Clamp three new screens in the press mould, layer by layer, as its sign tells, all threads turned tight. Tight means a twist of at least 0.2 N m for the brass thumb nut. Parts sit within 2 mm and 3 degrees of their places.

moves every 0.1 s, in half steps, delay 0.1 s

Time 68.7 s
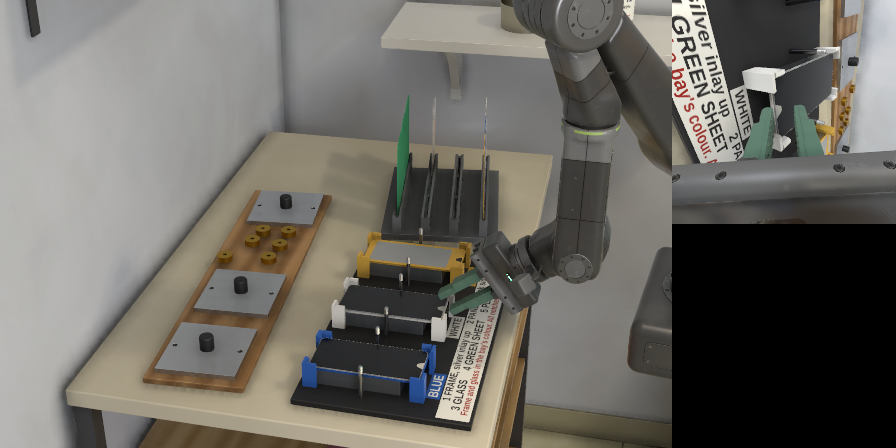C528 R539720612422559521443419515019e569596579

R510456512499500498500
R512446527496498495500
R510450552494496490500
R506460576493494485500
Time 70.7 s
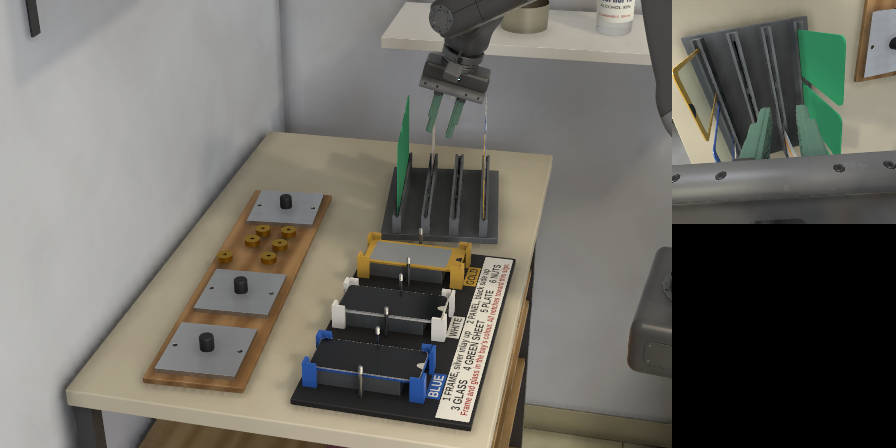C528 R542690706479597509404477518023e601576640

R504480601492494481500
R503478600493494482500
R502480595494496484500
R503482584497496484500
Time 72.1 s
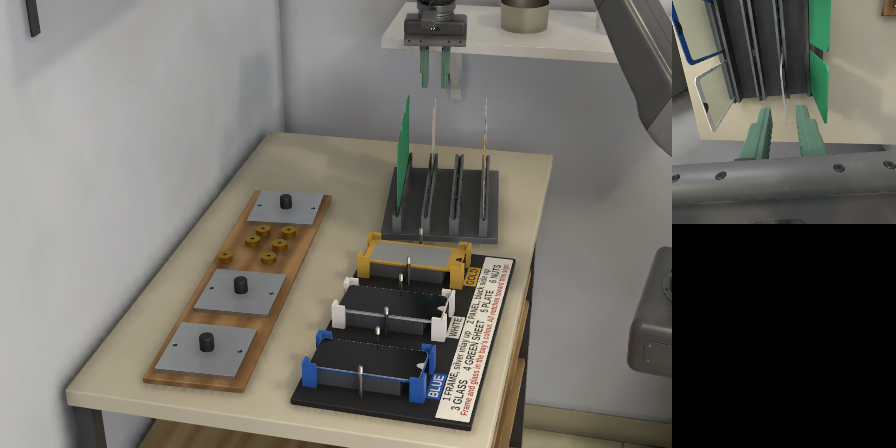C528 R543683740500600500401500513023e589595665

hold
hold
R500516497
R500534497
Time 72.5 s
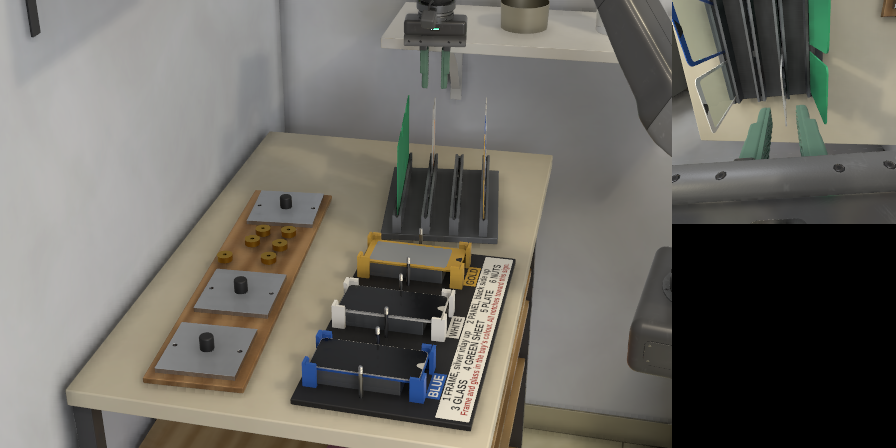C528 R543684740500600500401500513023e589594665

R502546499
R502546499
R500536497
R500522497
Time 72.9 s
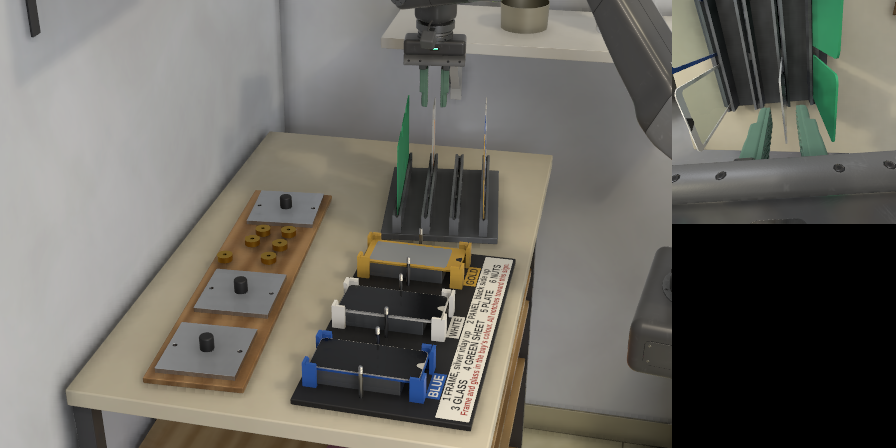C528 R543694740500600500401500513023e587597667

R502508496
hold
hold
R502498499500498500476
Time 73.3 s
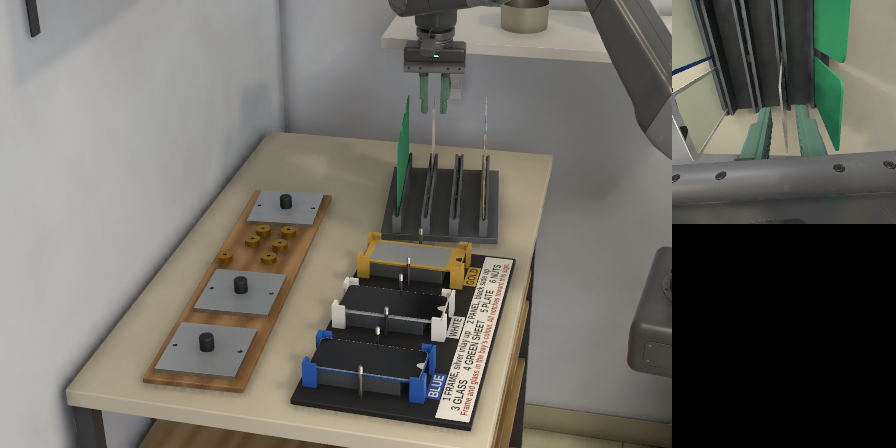C528 R543696740500600500401500513023e587598668

hold
hold
hold
hold
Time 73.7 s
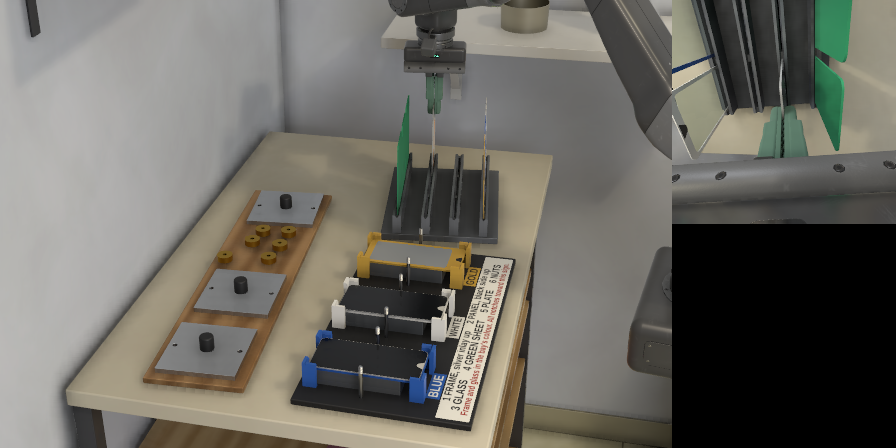C528 R543696740500600500401500512001e587598668

hold
R500484497
R500466497
R500442494
R499426490
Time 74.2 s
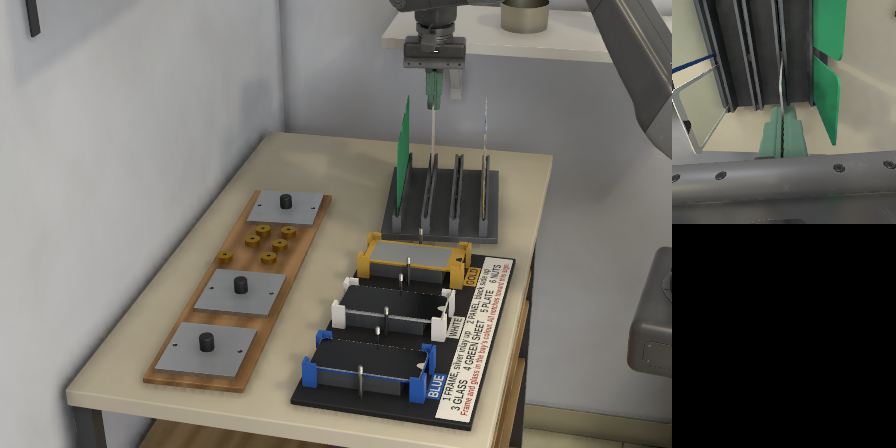C528 R543693740500600500401500512001e587597667

R498428473
R496442451
R492464423
R490482404
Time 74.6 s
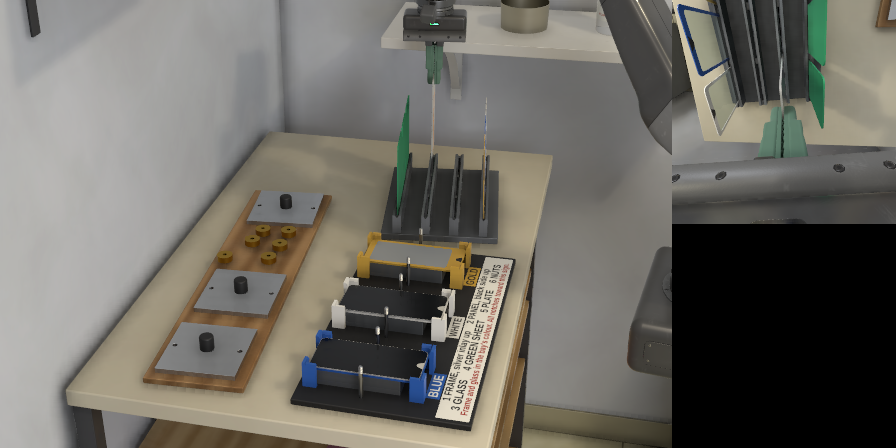C528 R542679735500600500401500512001e591590661

R487490395
R488494393
R488496393
R488496393
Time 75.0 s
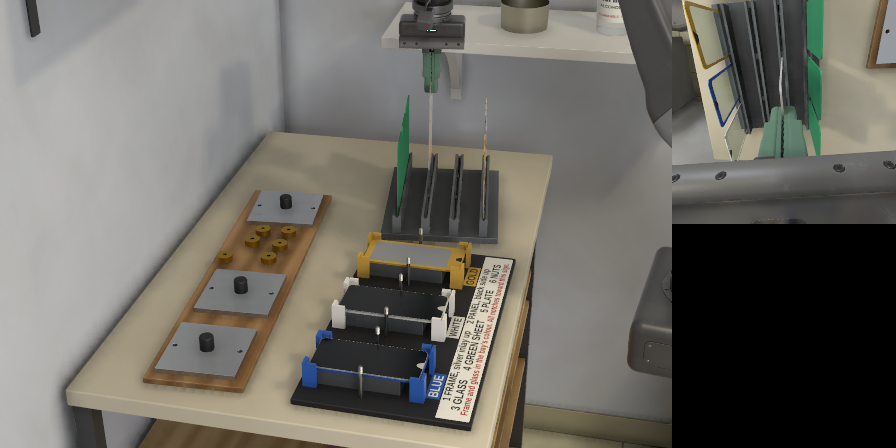C528 R539676713500600500401500512001e594581647

R489496394
R490498398501502504500
R492504410502502512500
R498510423504502517500
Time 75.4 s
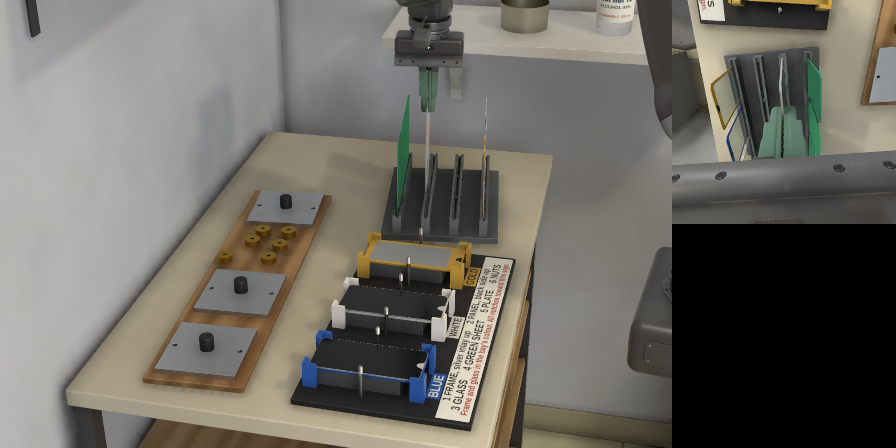C528 R536676690499600501401499513001e598575634

R502518441506504526500
R506522451509506532500
R507524455510506533500
R507526455511506535500
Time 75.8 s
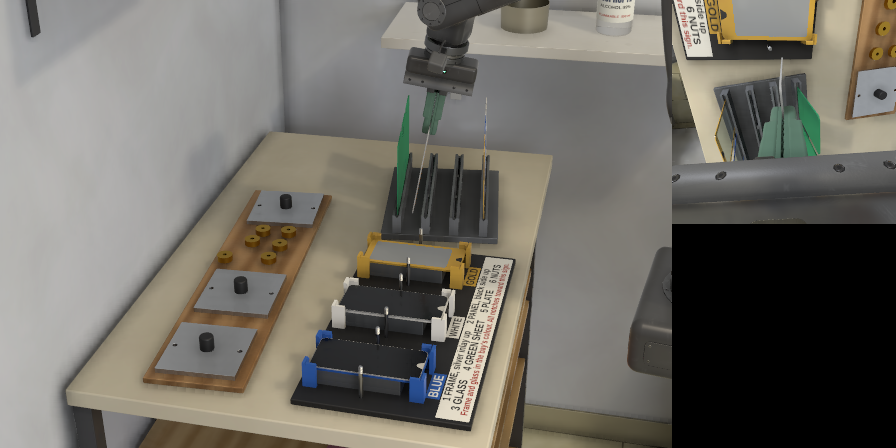C528 R536680676481598506403480515001e607570625

R506528458510506536500
R506528458510506536500
R505528459511504535500
R505528459510504536500
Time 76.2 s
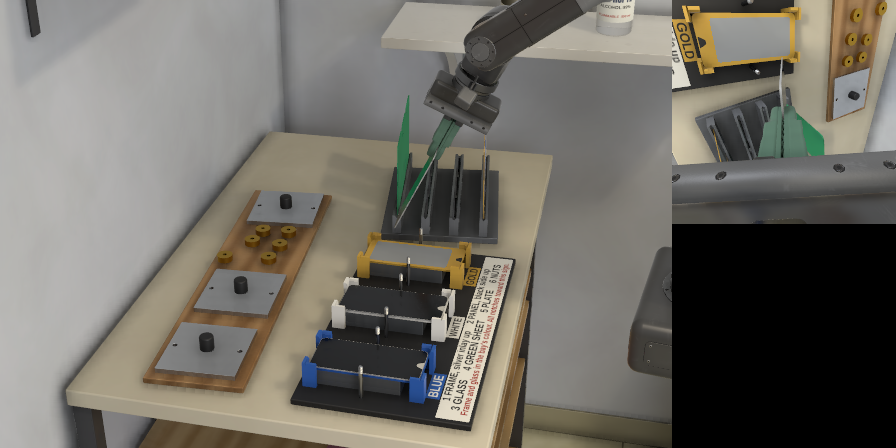C528 R537686667457589515413454517001e614567620

R505528459505502537500
R503528461503502537500
R502528462501502536500
R502526465502500533500
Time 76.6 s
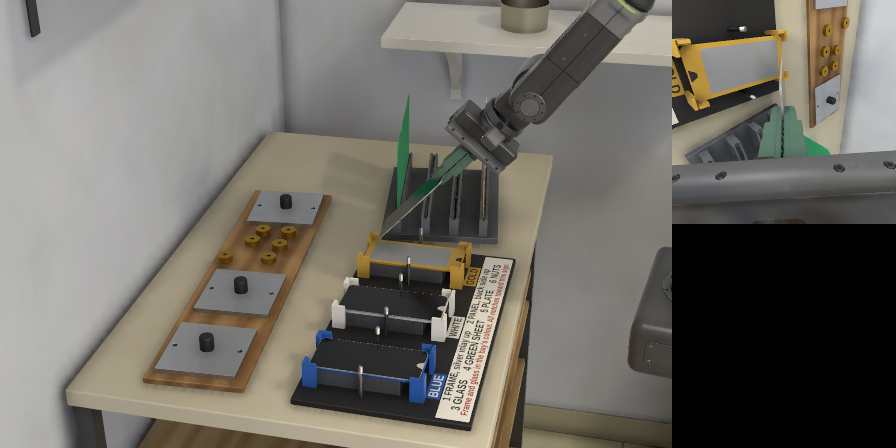C528 R538693658435573521429432516001e610568619

R501518473502500524500
R501510483500500516500
R501502492
hold
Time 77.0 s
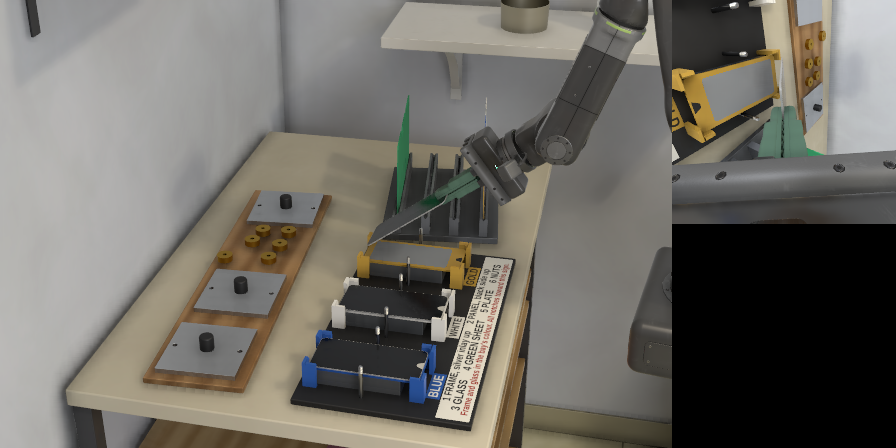C528 R539697652423560521442420516001e598573620

R500498500501500502500
hold
hold
hold
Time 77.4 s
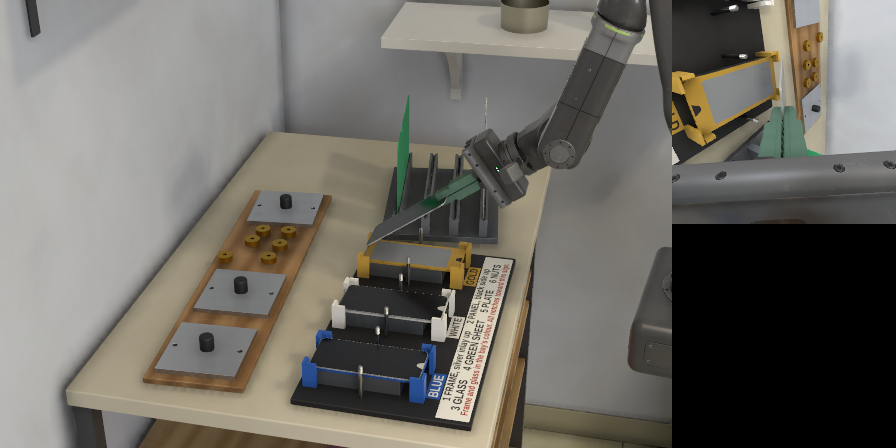C528 R539697652422559521443419516001e597573620

hold
R503500500
R503500503
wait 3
R499514498
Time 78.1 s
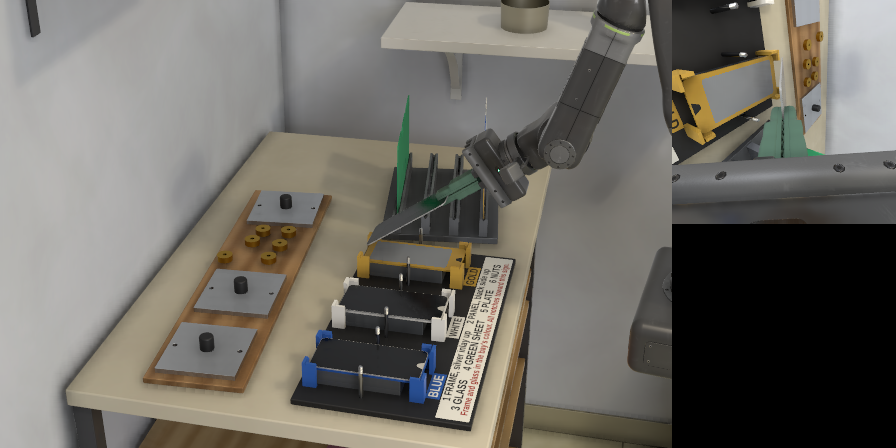C528 R539697652422559521443419516001e597573620

R496528498500498500500
R494530500
R498520501500500500519
R503510500
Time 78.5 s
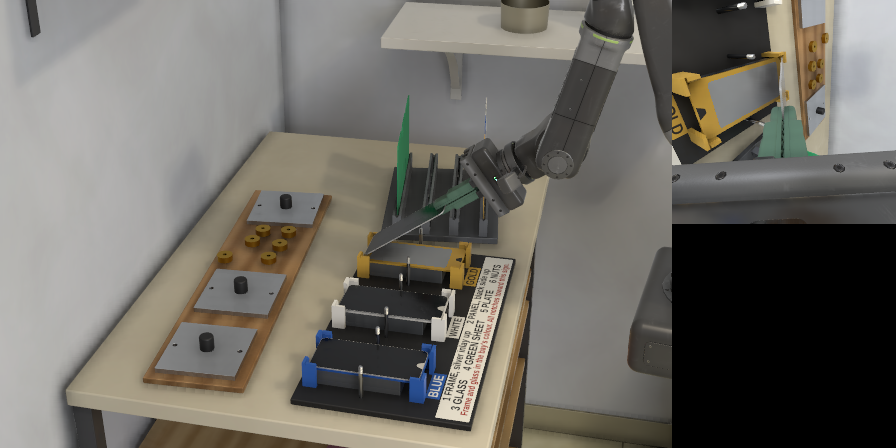C528 R538702652422559521443419515001e590577622

hold
hold
hold
hold
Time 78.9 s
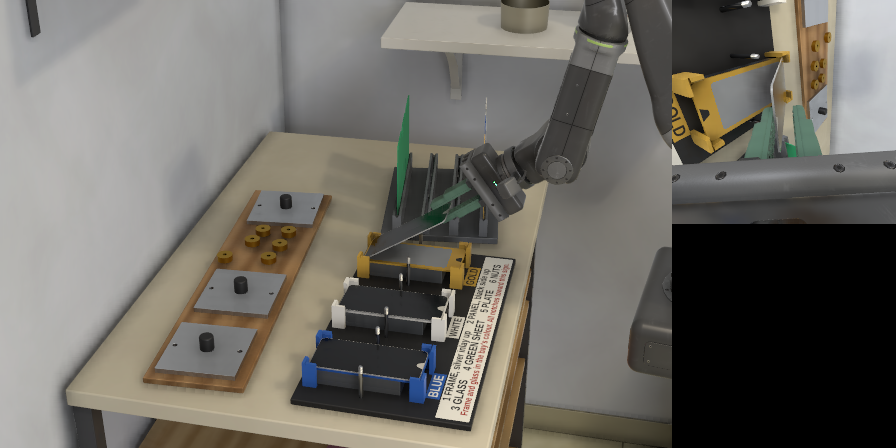C528 R538703652422559521443419515019e587578622

R502502499
R509516498
R515532496
R520546493
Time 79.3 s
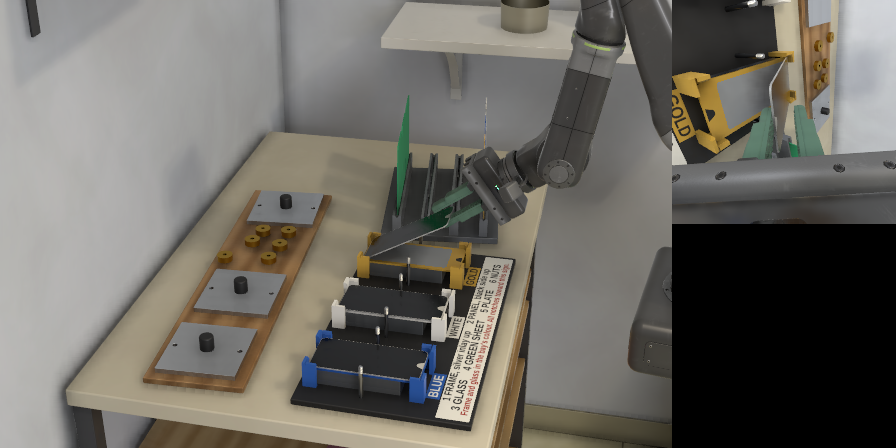C528 R539706652422559521443419515019e585579623

R523552493
R522548495
R519538494
R517528496
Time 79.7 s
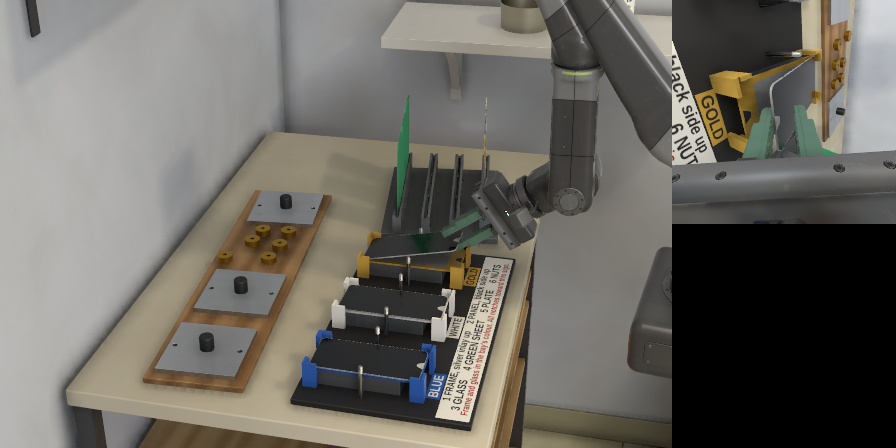C528 R543716651422559521443419515019e570591626

R517518496
R516510497
R515506496
R515502496
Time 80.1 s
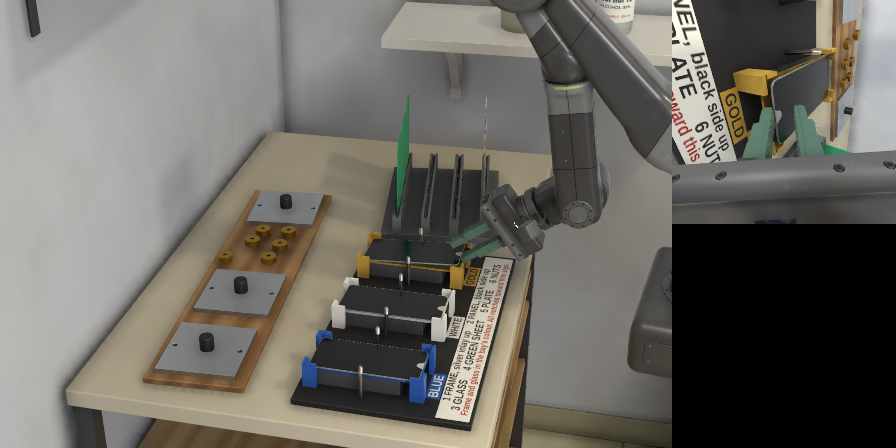C528 R547720650422559521443419515019e563598628

R513500497
R509500498
hold
hold
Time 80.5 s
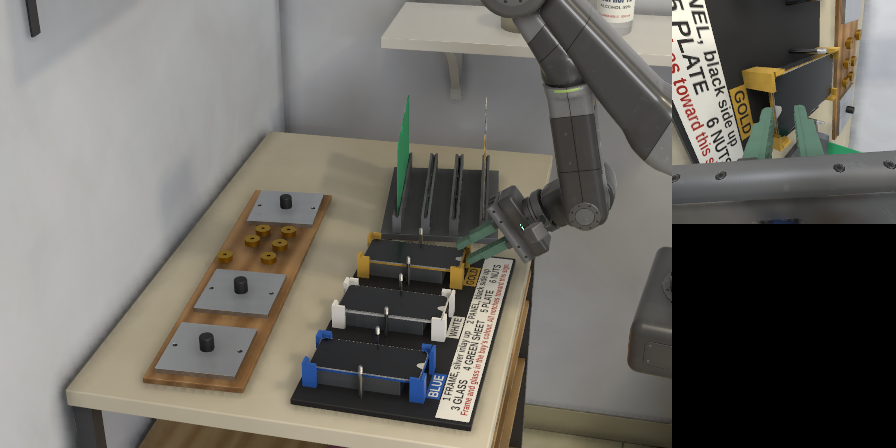C528 R549721649422559521443419515019e561600628

hold
R504486499
R507470499500500500504
R511454504500500497500
R515442511501500492500
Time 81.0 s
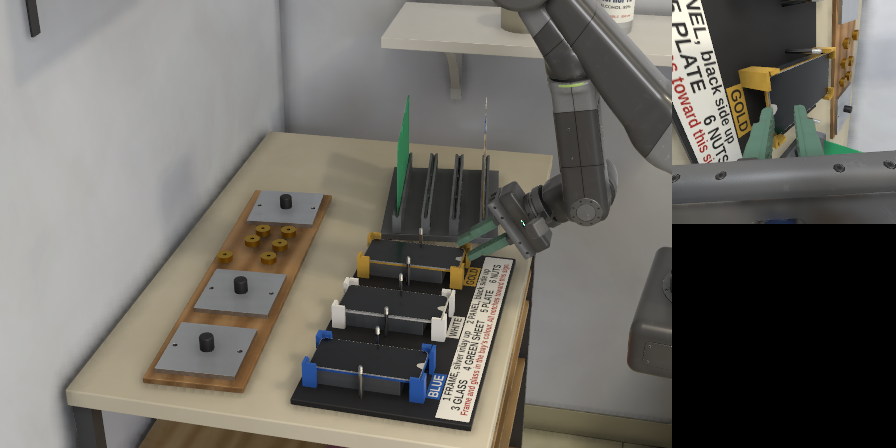C528 R549718649422559521443419515019e565596627

R515438524500502484500
R515442537502504477500
R516448544501502470500
R516452550500502466500
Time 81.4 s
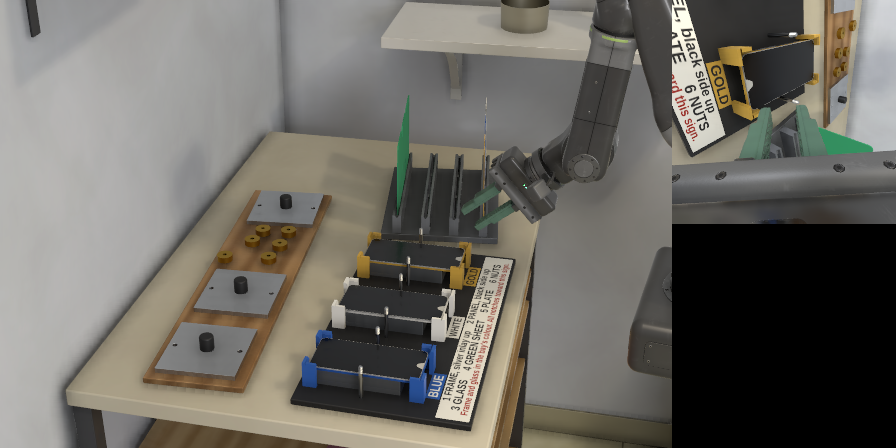C528 R552705654429567523435426515023e593575624

R516454552500502463500
R516456552499500462500
R517456554495498463500
R517456557489498465500
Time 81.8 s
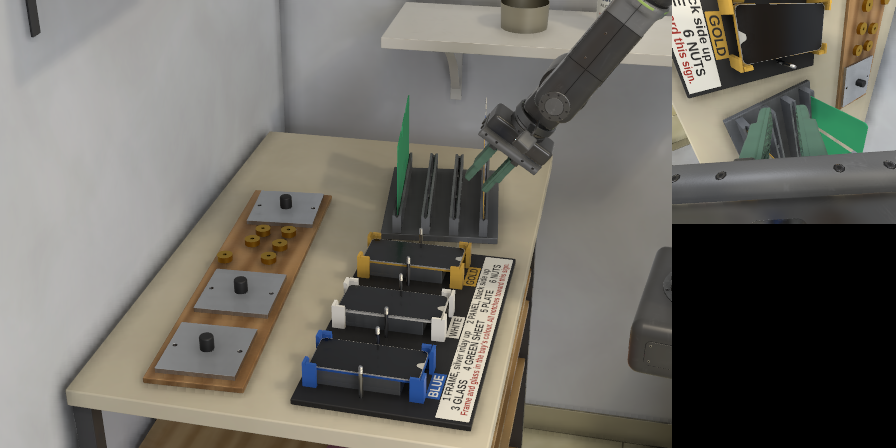C528 R555695665449583523418445516023e618566619

R515456558487496466500
R516456560484494466500
R516454560484494466500
R516456560486494468500
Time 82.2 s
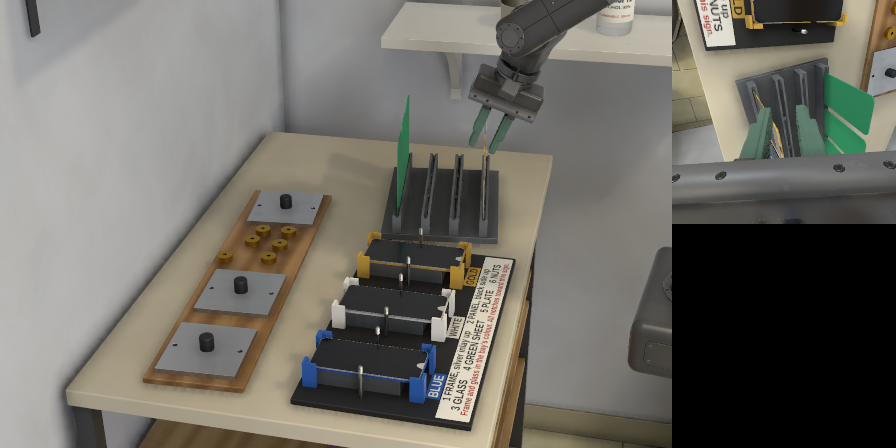C528 R558685678471595513406469517023e622566621

R517464554487494469500
R516476550488494471500
R511500538493494477500
R507522523496498485500
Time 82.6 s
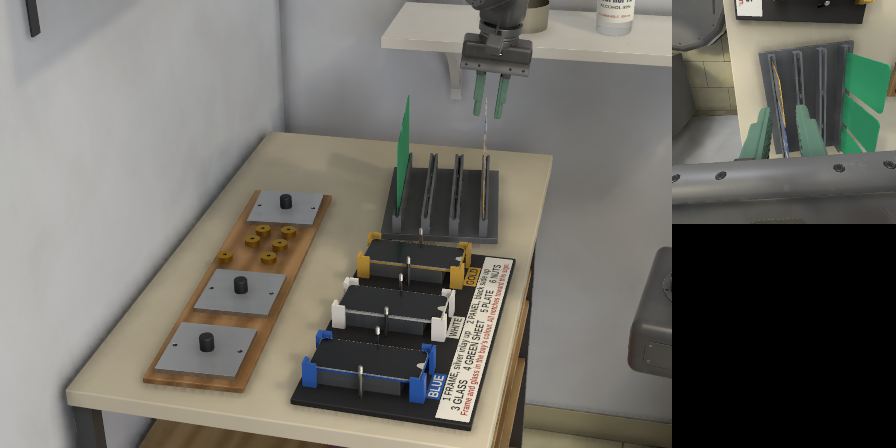C528 R561677690493600502401493514023e615568629

R505530509
R501526502500500497500
R500516497
hold
